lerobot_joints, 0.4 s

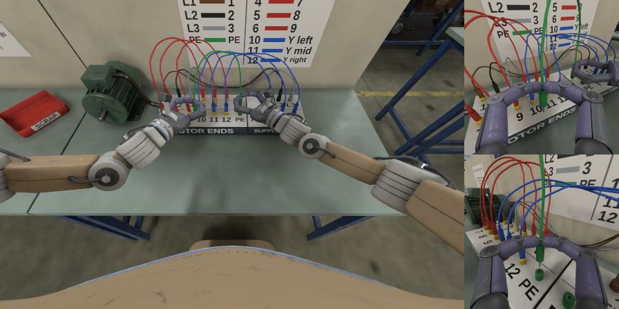R joints 45 18 -70 65 12 6 140, 609 -25 135, 74 67 -4, 67 -74 -1, 2, tips 0 -11 130, 0 8 131. L joints 56 39 -99 110 40 -40 142, 532 112 181, 90 -41 -17, -41 -91 1, 1, tips 0 10 130, 0 -7 131. Torso joints 510. Base. Head 0 57. Camera 91 1 565, 54 0 -84, 0 -100 0
{"right_j1.pos": 45.0, "right_j2.pos": 17.6, "right_j3.pos": -70.0, "right_j4.pos": 65.2, "right_j5.pos": 11.7, "right_j6.pos": 6.0, "right_j7.pos": 140.3, "right_grip.pos": 2, "right_thumb_x.pos": 0.0, "right_thumb_y.pos": -11.1, "right_thumb_z.pos": 130.0, "right_index_x.pos": 0.0, "right_index_y.pos": 7.5, "right_index_z.pos": 130.5, "left_j1.pos": 56.5, "left_j2.pos": 38.5, "left_j3.pos": -99.1, "left_j4.pos": 110.0, "left_j5.pos": 40.3, "left_j6.pos": -39.8, "left_j7.pos": 141.8, "left_grip.pos": 1, "left_thumb_x.pos": 0.0, "left_thumb_y.pos": 10.2, "left_thumb_z.pos": 129.5, "left_index_x.pos": 0.0, "left_index_y.pos": -7.5, "left_index_z.pos": 130.5, "t1.pos": 510.0, "forward.pos": 0.0, "left.pos": 0.0, "turn_left.pos": 0.0, "pan.pos": 0.0, "tilt.pos": 57.2}

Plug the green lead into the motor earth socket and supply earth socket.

{"right_j1.pos": 43.7, "right_j2.pos": 16.3, "right_j3.pos": -69.9, "right_j4.pos": 62.4, "right_j5.pos": 13.1, "right_j6.pos": 7.9, "right_j7.pos": 139.3, "right_grip.pos": 0, "right_thumb_x.pos": 0.0, "right_thumb_y.pos": -4.5, "right_thumb_z.pos": 126.2, "right_index_x.pos": 0.0, "right_index_y.pos": -2.9, "right_index_z.pos": 124.5, "left_j1.pos": 56.5, "left_j2.pos": 38.5, "left_j3.pos": -99.1, "left_j4.pos": 110.0, "left_j5.pos": 40.3, "left_j6.pos": -39.8, "left_j7.pos": 141.9, "left_grip.pos": 0, "left_thumb_x.pos": 0.0, "left_thumb_y.pos": 3.8, "left_thumb_z.pos": 125.8, "left_index_x.pos": 0.0, "left_index_y.pos": 2.7, "left_index_z.pos": 123.8, "t1.pos": 509.9, "forward.pos": 0.0, "left.pos": 0.1, "turn_left.pos": 0.0, "pan.pos": 0.0, "tilt.pos": 57.2}
